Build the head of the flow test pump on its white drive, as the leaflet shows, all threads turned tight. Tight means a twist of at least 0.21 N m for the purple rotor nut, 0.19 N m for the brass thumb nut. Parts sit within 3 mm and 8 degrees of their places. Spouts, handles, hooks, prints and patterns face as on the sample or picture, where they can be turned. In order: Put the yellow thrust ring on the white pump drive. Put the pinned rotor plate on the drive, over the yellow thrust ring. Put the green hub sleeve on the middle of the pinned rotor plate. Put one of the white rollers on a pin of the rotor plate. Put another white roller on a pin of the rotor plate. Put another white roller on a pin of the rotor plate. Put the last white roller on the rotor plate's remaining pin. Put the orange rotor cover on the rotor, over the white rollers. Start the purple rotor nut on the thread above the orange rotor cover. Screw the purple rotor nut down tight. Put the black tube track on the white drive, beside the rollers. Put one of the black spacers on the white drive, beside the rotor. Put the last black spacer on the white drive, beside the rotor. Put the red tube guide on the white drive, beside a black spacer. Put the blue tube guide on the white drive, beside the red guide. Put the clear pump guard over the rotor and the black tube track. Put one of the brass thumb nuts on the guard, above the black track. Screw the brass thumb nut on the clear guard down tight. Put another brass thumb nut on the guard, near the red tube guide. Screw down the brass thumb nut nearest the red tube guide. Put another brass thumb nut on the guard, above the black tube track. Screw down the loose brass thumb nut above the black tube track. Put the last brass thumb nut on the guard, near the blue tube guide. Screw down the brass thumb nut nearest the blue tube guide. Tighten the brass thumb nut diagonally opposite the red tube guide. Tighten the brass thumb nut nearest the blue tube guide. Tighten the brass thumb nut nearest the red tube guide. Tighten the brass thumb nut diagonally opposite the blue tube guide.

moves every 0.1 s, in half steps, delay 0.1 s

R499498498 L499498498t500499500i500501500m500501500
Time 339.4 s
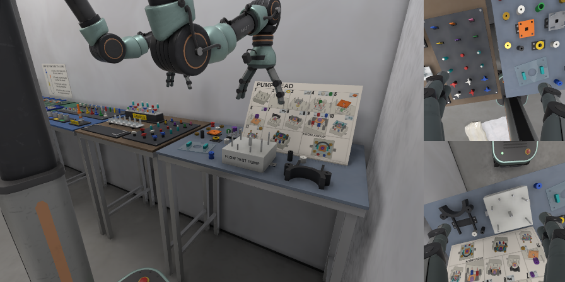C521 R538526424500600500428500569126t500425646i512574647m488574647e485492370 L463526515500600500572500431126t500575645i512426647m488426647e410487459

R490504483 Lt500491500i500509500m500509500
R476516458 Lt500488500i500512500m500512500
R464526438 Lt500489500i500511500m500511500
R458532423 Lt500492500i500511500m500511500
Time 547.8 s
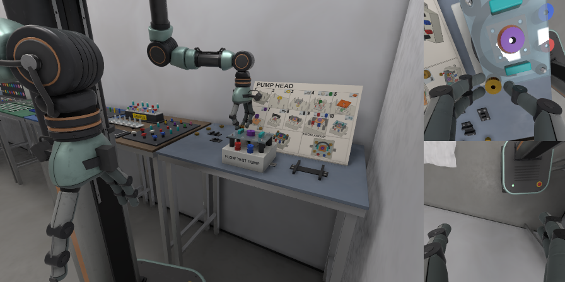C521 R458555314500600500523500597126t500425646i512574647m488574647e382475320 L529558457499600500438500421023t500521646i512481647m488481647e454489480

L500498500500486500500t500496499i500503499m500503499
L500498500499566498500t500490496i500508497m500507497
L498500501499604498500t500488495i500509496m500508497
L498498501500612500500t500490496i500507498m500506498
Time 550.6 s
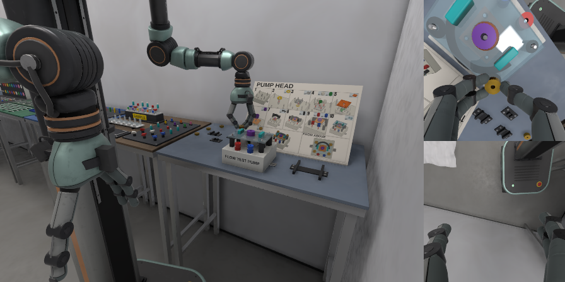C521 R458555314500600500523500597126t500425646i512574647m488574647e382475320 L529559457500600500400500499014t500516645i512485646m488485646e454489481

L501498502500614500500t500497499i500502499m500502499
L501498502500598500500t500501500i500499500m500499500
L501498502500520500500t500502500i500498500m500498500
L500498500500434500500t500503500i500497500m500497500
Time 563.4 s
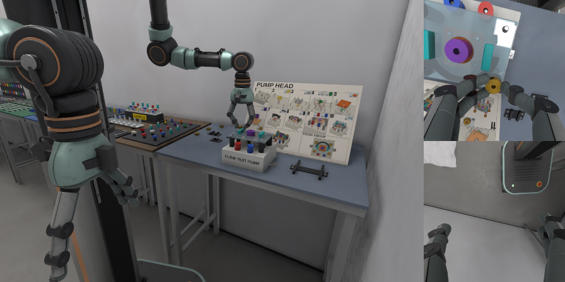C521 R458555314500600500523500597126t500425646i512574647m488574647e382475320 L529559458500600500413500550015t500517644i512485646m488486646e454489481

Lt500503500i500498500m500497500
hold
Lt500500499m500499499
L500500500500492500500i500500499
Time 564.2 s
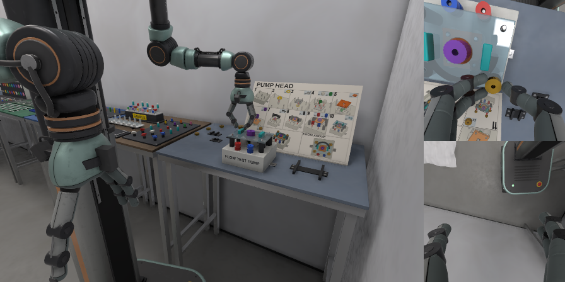C521 R458555314500600500523500597126t500425646i512574647m488574647e382475320 L529559457500600500403500523020t500519644i512482645m488483645e454489480

L499500498500398500500t500499500
L499500498500398500500
L502498499500398500500t500500501i500498501m500498501
L502498499500398500500t500504502i500497502m500501502
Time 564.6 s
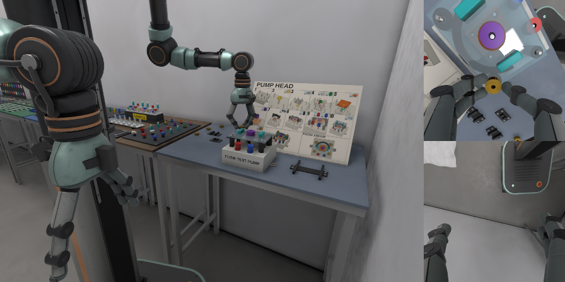C521 R458555314500600500523500597126t500425646i512574647m488574647e382475320 L529559457500600500414500449020t500519644i512482645m488483645e454489480

L500498500500400500500i500497501m500502501
L500500500500412500500m500504501
L500500500500488500500t500489496i500509497m500507497
L499498498500564500500t500478491i500518494m500514494
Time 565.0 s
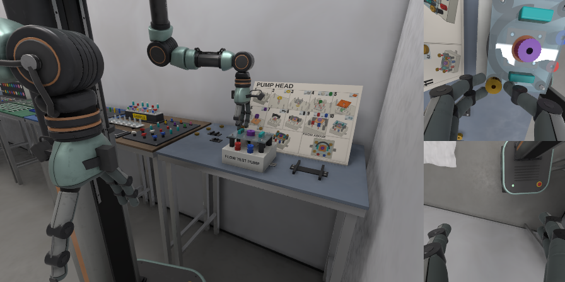C521 R458555314500600500523500597126t500425646i512574647m488574647e382475320 L529559457499600500460499408023t500522645i512480646m488484647e454489480

L498498501500602500500t500472486i500523491m500519490
L498498501500610500500t500481492i500514495m500515494
L498496501500614500500t500483493i500512496m500513495
L499496503500612500500
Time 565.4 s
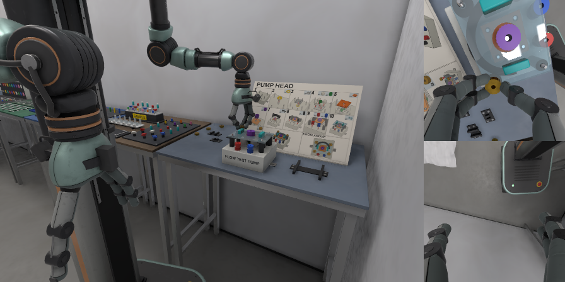C521 R458555314500600500523500597126t500425646i512574647m488574647e382475320 L529559457499600500409499459013t500516644i512486645m488486645e454489480

L501498502500612500500t500484493
L501498502500610500500t500487495i500510497m500511496
L501498502500612500500t500495498i500503499m500504499
L501498502500596500500t500501500i500499500m500499500
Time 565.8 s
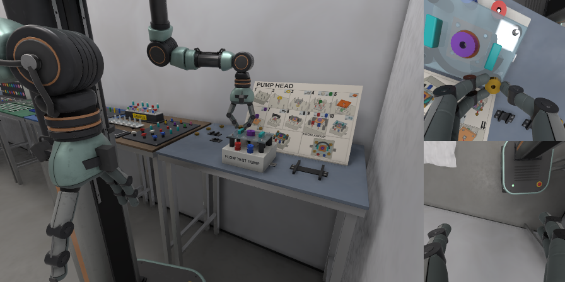C521 R458555314500600500523500597126t500425646i512574647m488574647e382475320 L529559458500600500409499541014t500516644i512485646m488486646e454489480

L500498500500520500500t500502500i500498500m500498500
L497498499500438500500t500502500i500497500m500497500
L497498499500396500500
L499500498500388500500
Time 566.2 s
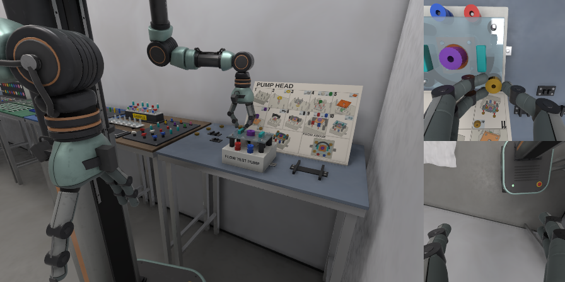C521 R458555314500600500523500597126t500425646i512574647m488574647e382475320 L529559458500600500407500537020t500519644i512482646m488483646e454489480

L499500498500388500500t500500499
L499498498500388500500
L499498498500388500500
L501500497500386500500t500499502i500502501m500503501
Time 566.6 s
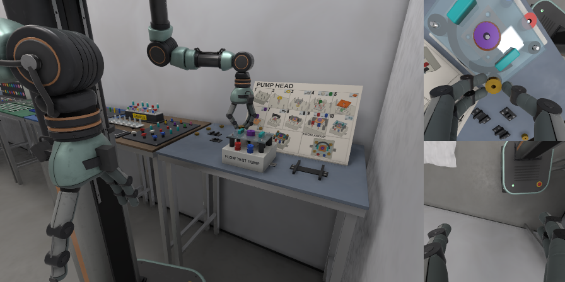C521 R458555314500600500523500597126t500425646i512574647m488574647e382475320 L529559457499600500410499456021t500520644i512481646m488483646e454489480

L502500499500388500500i500503501
L502498499500404500500t500498501i500504500m500503500
L500498500500482500500t500501500i500501500
L498498501499564498500t500490496i500507497m500509496
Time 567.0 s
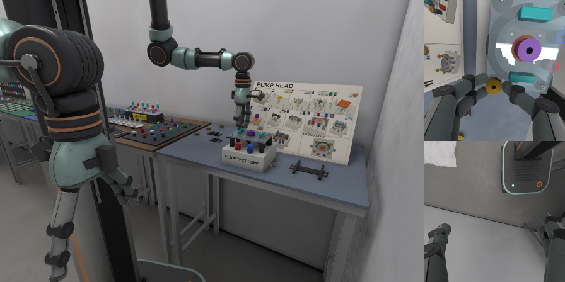C521 R458555314500600500523500597126t500425646i512574647m488574647e382475320 L529559457499600500460499408018t500519646i512483647m488484647e455489480

L498498501499604498500t500481491i500514494m500515493
L498498501500610500500t500479490i500516493m500517493
L498498501502612499500t500483493i500512496m500513495
L498498501500610500500t500487495i500509497m500510496
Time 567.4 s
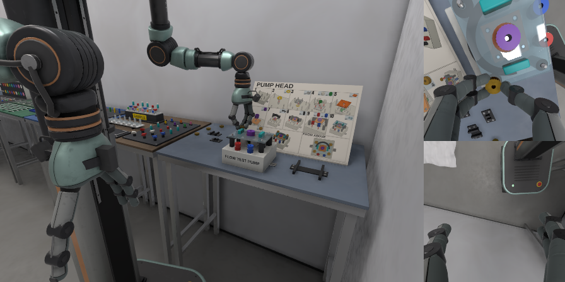C521 R458555314500600500523500597126t500425646i512574647m488574647e382475320 L529559457500600500408500460013t500517644i512486645m488487646e454489480

L498498501500610500500
L499498503500612500500t500490496i500507497m500508497
L499498503500610500500t500496499i500503499m500503499
L501498502500598500500t500501500i500499500m500499500
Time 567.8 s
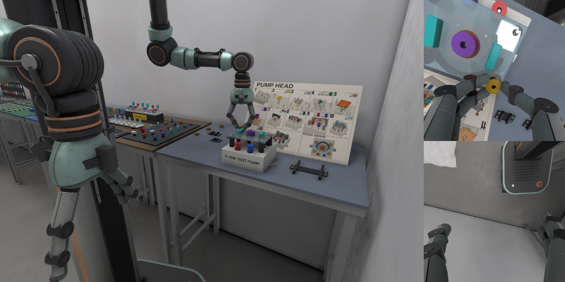C521 R458555314500600500523500597126t500425646i512574647m488574647e382475320 L529559458500600500408500540014t500517644i512485646m488486646e454489481

L500498500500522500500t500502500i500498500m500498500
L497498499500436500500t500503500i500497500m500497500
L497498499500396500500
L499500498500388500500
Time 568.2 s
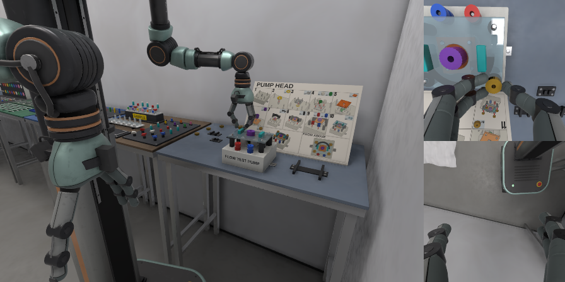C521 R458555314500600500523500597126t500425646i512574647m488574647e382475320 L529559458500600500407500537020t500520645i512482646m488483646e454489480

L499500498500388500500
L499498498500388500500t500499500i500499500m500499500
L499498498500386500500t500501500i500498500m500497500
L501500497500388500500t500498501i500503501m500503501
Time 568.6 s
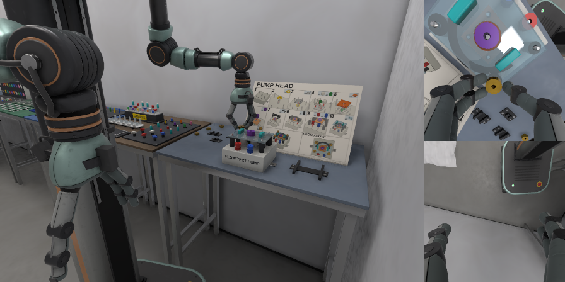C521 R458555314500600500523500597126t500425646i512574647m488574647e382475320 L529559457500600500411500455021t500520645i512481646m488482646e454489480

L502500499500390500500t500497501
L500498500500404500500t500496500i500504500m500504500
L500498500500482500500t500497499m500503499
L498498501500562500500t500491497i500506498m500508497
